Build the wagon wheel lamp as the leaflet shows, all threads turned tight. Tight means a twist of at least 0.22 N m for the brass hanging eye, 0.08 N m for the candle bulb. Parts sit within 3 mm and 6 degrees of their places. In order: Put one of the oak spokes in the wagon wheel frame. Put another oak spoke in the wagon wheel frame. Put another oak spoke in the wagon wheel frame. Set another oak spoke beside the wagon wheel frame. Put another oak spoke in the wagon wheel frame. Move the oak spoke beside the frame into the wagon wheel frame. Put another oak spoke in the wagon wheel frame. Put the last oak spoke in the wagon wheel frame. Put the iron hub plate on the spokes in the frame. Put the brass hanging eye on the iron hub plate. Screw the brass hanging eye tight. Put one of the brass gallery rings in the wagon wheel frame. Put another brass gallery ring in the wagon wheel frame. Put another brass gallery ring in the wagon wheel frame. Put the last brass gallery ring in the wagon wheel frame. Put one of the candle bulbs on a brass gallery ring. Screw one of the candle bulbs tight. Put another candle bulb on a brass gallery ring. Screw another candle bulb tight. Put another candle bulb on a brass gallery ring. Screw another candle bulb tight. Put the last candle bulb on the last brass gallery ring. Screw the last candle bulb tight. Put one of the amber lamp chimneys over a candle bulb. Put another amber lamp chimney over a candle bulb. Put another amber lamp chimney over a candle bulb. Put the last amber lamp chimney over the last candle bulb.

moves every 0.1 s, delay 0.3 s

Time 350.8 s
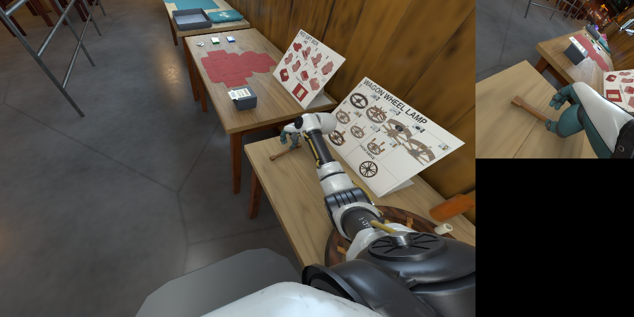C552 R562666394500600500450500586027t515526625i523568625m507568626r490540566l479539560e572615295

R499503499
hold
hold
Rt500506500i500495500m500494500
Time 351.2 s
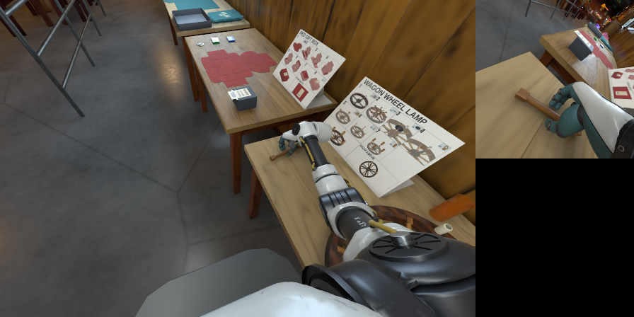C552 R563673394500600500450500586027t515526625i523568625m507568626r490540566l479539560e570615295

hold
Rt500506500i500495500m500494500
Rt500506500i500495500m500494500
Rt500506500i500495500m500494500
Rt500502499i500494500m500496499
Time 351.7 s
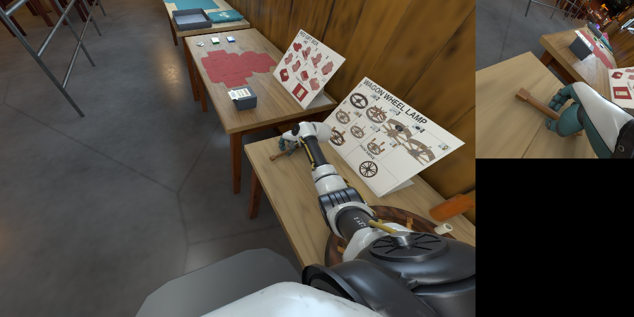C552 R562673394500600500450500586020t515529625i523564626m507564626r490540566l479539560e570615295

Rt500506498i500498499
Rt501510497i499497499m499496498r500500499l500500498
Rt501515496i499496498m499495498r500500497l500500497
Rl501500497
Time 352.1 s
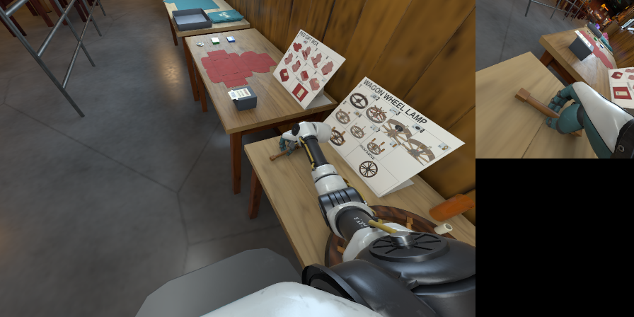C552 R562673394500600500450500586014t515530626i524560626m507560626r490540566l479539560e570615296

R499496499500501500500r500500497l501500497
R499484499m500494497r500500497
R496470499500503500500l500500498
R488462497500509500500t501512496r500500497l500500498
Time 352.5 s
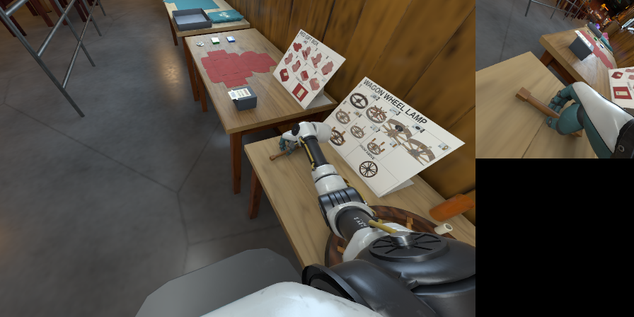C552 R562673394500600500450500586013t515532625i524560626m506559626r490540563l479539557e570615295

R478462496500515500500
R472465496500518500500r500501497l500501498
R472468496500518500500
R476473497500514500500
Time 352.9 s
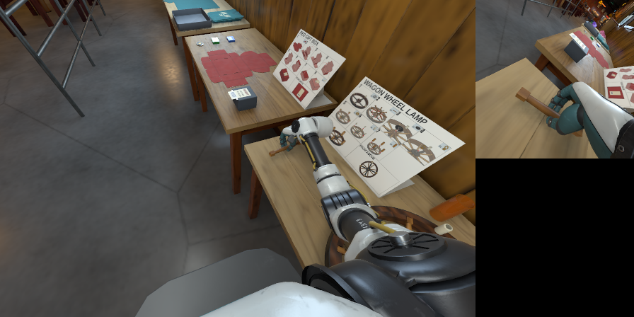C552 R561665394500600500455500589013t515532625i524560626m506560626r490540560l479539555e571616293

R480478497500510500500t501512497i499495498r499501498l500501498
R488486498500506500500
hold
Rm500495498r500502499l500501499
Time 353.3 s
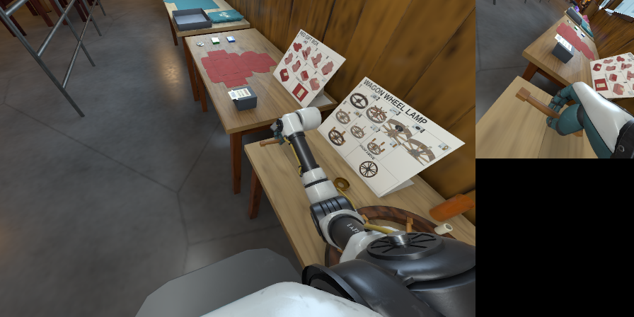C552 R550651393500600500478500598013t515532624i524560626m506559625r490541558l479540553e562620292

hold
hold
B498499499
B494498496
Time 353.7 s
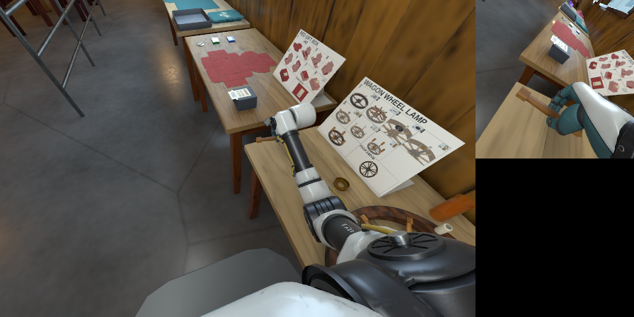C552 R548649393499600500482500598013t515532625i523560625m507559625r490543556l478542551e561620292

B487496491
B480494486
B473492482
B466490478
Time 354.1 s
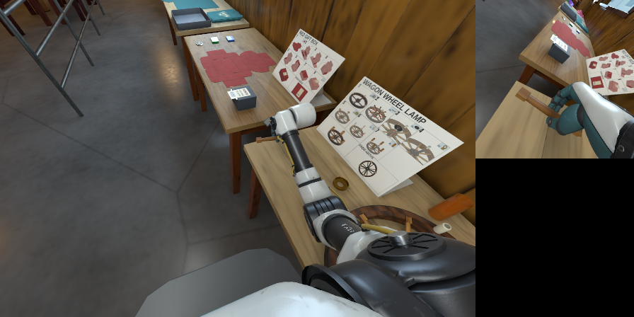C552 R548649392500600500482500598013t515532625i523560625m507560625r490543556l478542550e562620291

B461488474
B456487471
B452486468
B448485465
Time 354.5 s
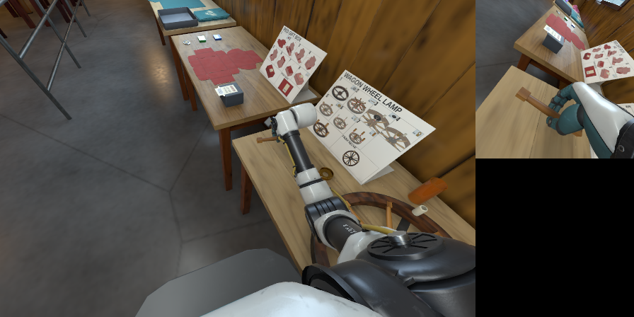C552 R548649392500600500482500598013t515532625i523560625m507560625r490543556l478542550e564620288

B446484463
B442484461
B441484461
B441483461
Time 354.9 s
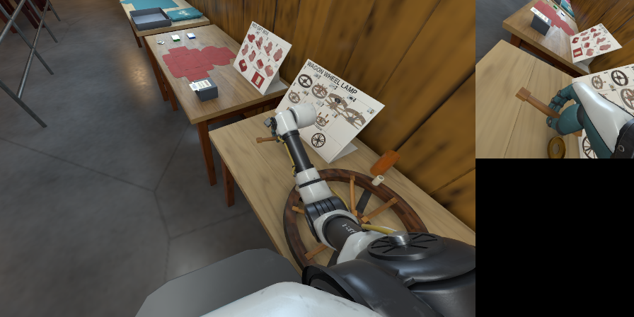C552 R548649392500600500482500598013t515532625i523560625m507560625r490543556l478542550e564620287

B442483461
B443484462
B445484463
B447485464
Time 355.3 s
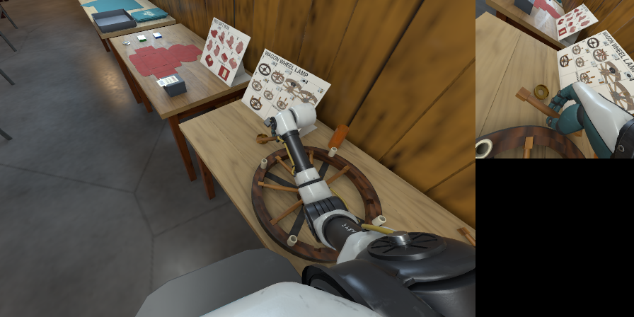C552 R547649393499600500482500598013t515532625i523560625m507560625r490543556l478542550e563620288

B451486467
B455487469
B461488473
B466490477
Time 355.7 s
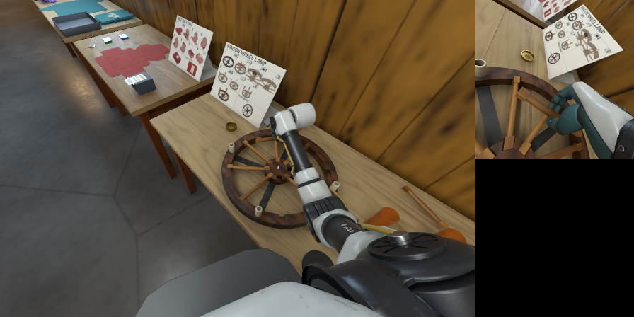C552 R547649393499600500482500598013t515532625i523560625m507560625r490543556l478542550e563620289

B472492482
B478493486
B485495490
B492498494
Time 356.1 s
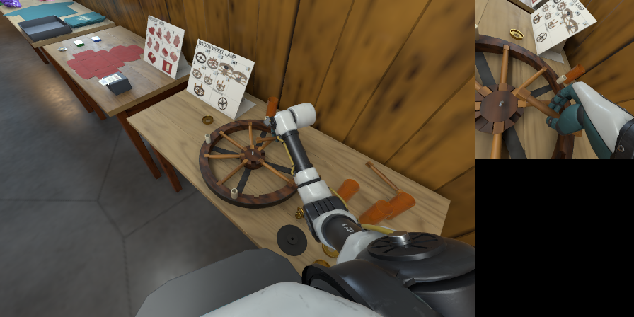C552 R547649393499600500482500598013t515532625i523560625m507560625r490543556l478542550e561620291

hold
hold
R493512501500504500500
R489525500500508500500
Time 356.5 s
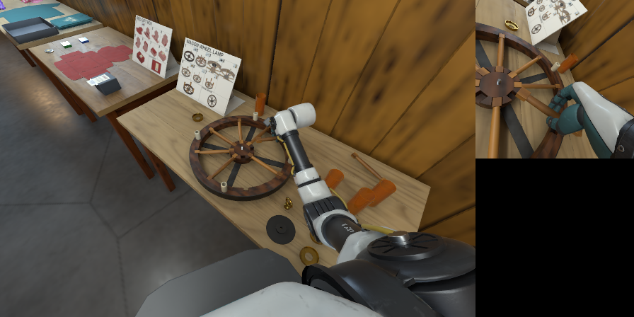C552 R547649393499600500482500598013t515532625i523560625m507560625r490543556l478542550e560620293

R487530498500509499500
R488523498500507499500
R492513498
hold
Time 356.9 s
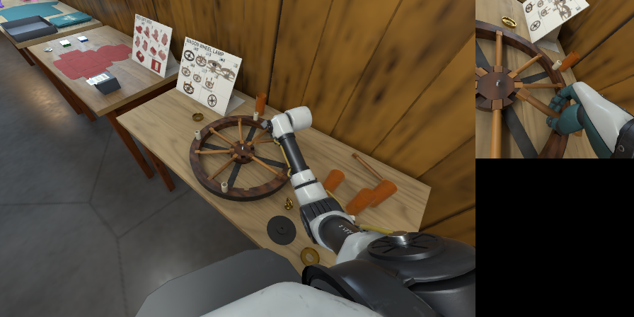C552 R545656393499600500488500599013t515532625i523560625m507560625r490543556l478542550e555622290

R499499499501501500500
hold
R499498499
hold
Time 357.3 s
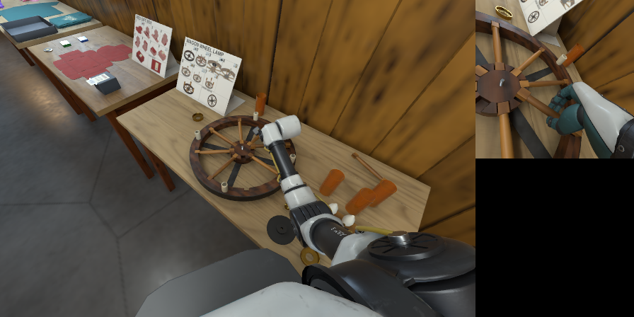C552 R543661393500600500493500600013t515532625i523560625m507560625r490543556l478542550e553623290

R499499499499499500500
R499500499497498499500
R500501500497499499500
R500500500
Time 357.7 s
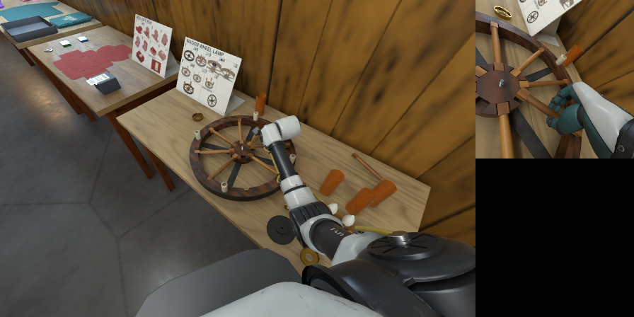C552 R542662393500600500493500600013t515532625i523560625m507560625r490543556l478542550e552623290

R500502499499500500500
R499503498
R499502499
R499500499
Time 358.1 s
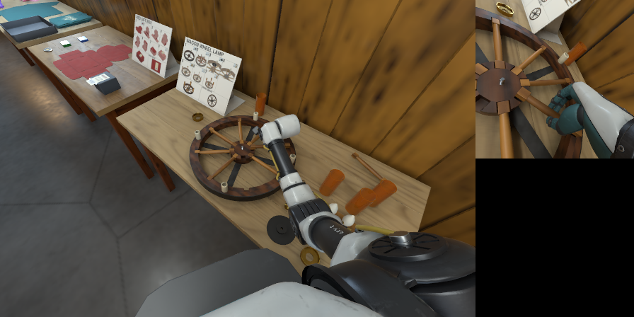C552 R543663393501600497492503600013t515532625i523560625m507560625r490543556l478542550e552622291

hold
hold
hold
R500499498
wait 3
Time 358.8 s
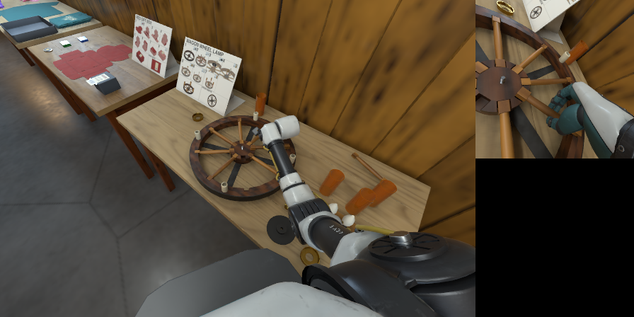C552 R542664393501600496492504600013t515532625i523560625m507560625r490543556l478542550e551622291

R500501499
R500505499499499499500
R499507498
R499506499
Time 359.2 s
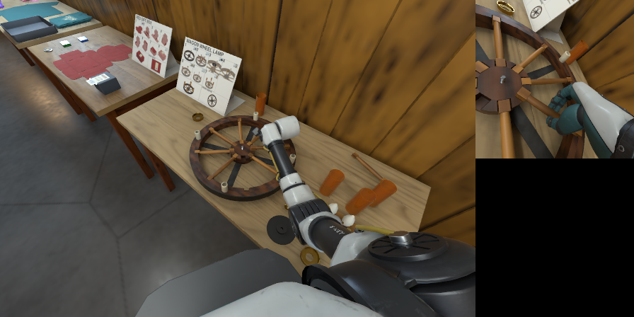C552 R543664393501600496492504600013t515532625i523560625m507560625r490543556l478542550e552622291

R499504499
hold
hold
Rt500509498i500496499m499496499
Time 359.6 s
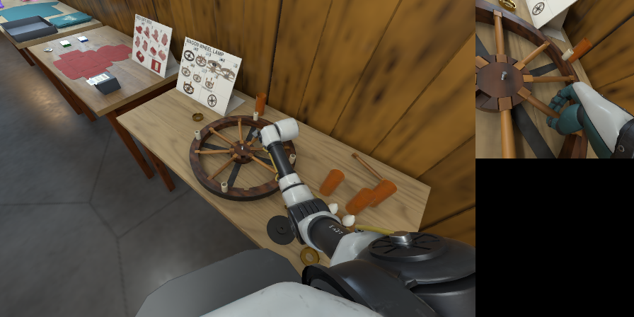C552 R543668393501600495491505600013t515532625i523560625m507560625r490543556l478542550e551622291

Rt500503500i500499500m500499500
R500497499t500499500i500501500m500501500
Rt500497500i500503500m500503500
Rt500495499i500505499m500505499
Rt500494499i500507500m500508499r500498504l500498504
Rt500496499i500505500m500506499l500499503
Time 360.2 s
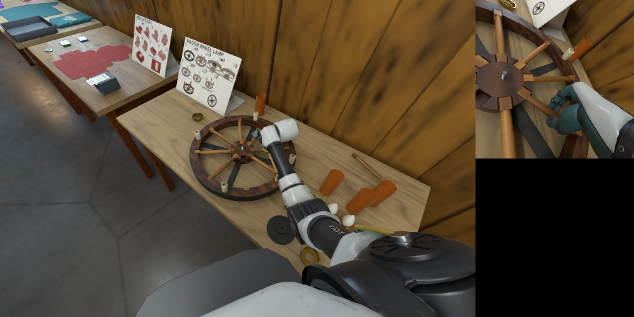C552 R543668393501600495491505600015t515531625i524561625m507560626r490543556l478542550e551622291

Rt500499500m500503500r500498507l501498506
Rr500500504l501499502
R499497498r500500504l500500502
R499494498r500500502l500500502
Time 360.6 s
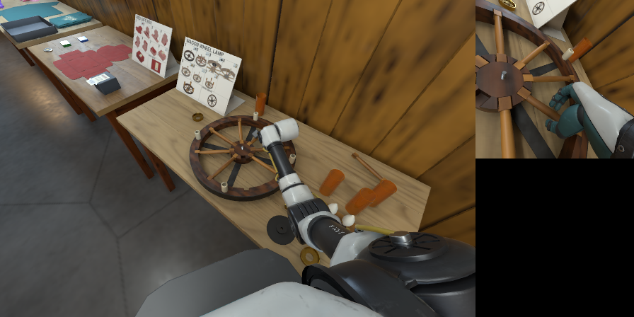C552 R543667393501600495491505600028t515525624i524568625m507568625r490541559l478541553e551622291

R500485499500501500500r500500502
R505477500500503500500r500500502
R521478502500506500500l500500502
R540486503500509500500r500499501
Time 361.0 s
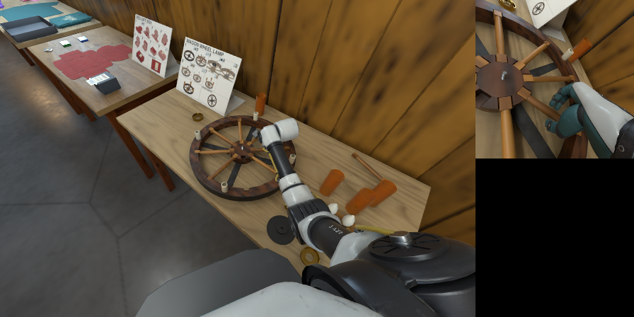C552 R543666392501600495491505600027t515526624i524568625m507568625r490541564l478540557e551622291

R553493504501512500500r500499501l501500501
R555497505501514500500
R555498505501516500500
R555497504501517500500
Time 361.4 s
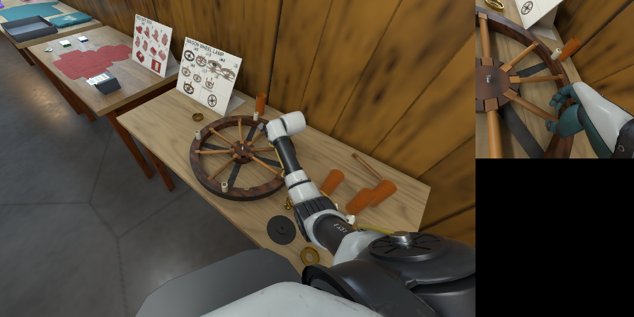C552 R554660394501600495501505600027t515526624i524568625m507568625r490541566l478540559e560620292

R554497502501518500500
R555497499501518499500
R555498496501519499500
R556498493501519499500
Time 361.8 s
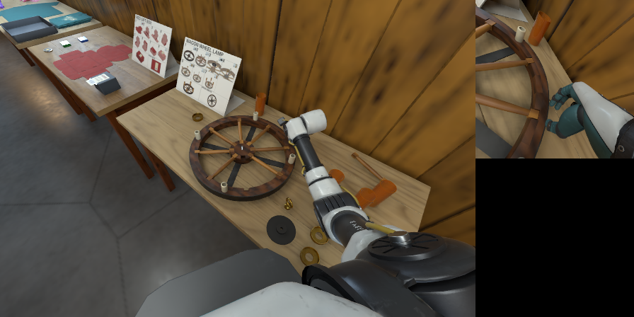C552 R573660396500600496520504598027t515526624i524568625m507568625r490540566l479540559e568617293

R555498489501519500500
R553498485501519499500
R552498482501519499500
R552497479501519499500
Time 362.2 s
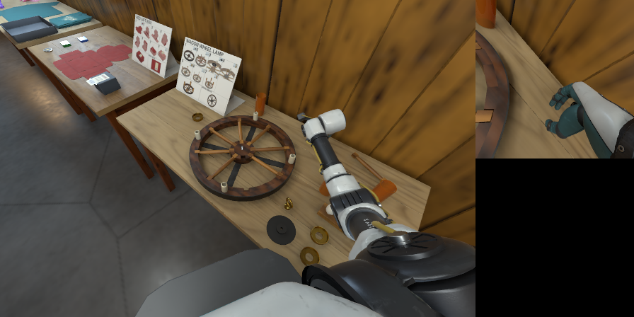C552 R595660395499600497545503589027t515526624i524568625m507568625r490540566l479540559e577613293

R551497475500519499500
R549498473500518499500
R547498472500516499500
R547498473501515499500
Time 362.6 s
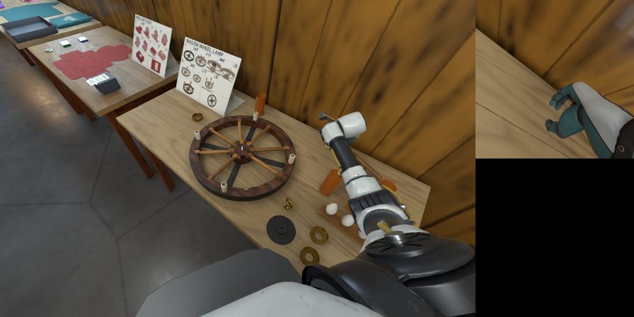C552 R619659387499600499569501572027t515526624i524568625m507568625r490540566l479540559e590608289

R545500473501514500500
R540503476500512500500
R530508481500509499500
R518511488500506499500
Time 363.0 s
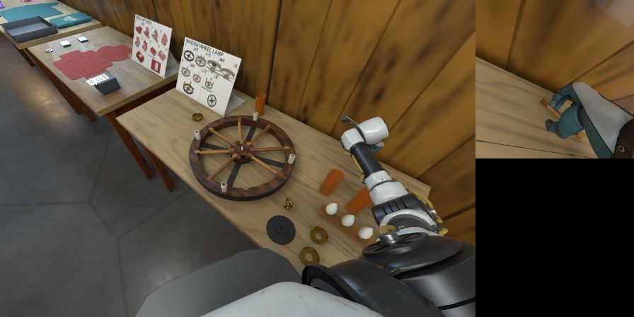C552 R639660377500600500583500555027t515526624i524568625m507568625r490540566l479540559e599604283

R507508494
R501502498
hold
hold
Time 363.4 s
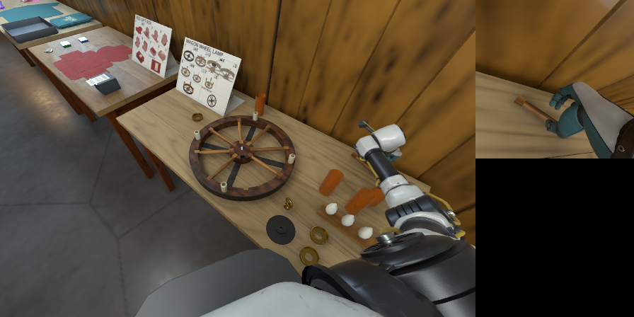C552 R649664371500600500589500545027t515526624i524568625m507568625r490540566l479540559e600603283

R499509499
R500520499
R498523499
R498518500
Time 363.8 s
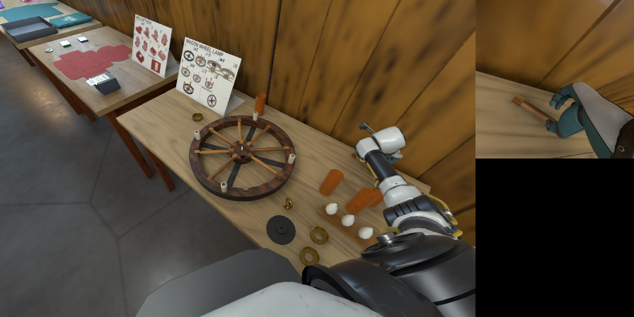C552 R650664370500600500589500545027t515526624i524568625m507568625r490540566l479540559e600603283

R498509499
hold
R499498498
hold
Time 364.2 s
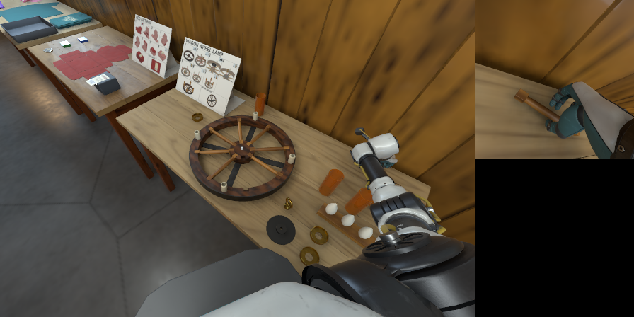C552 R650673371500600500589500545027t515526624i524568625m507568625r490540566l479540559e594606287

hold
Rt500505500i500496500m500495500
hold
Rt500505500i500496500m500495500
Rt500505500i500496500m500495500
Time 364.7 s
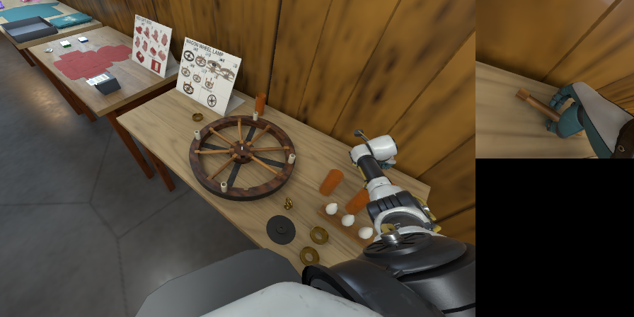C552 R650674371500600500589500545026t515526624i524567625m507567625r490540566l479540559e594606287

Rt500505500i500496500m500495500
Rt500505500i500496500m500495500
Rt500501499i500495500m499500500
Rt500504499i500499500m499498499
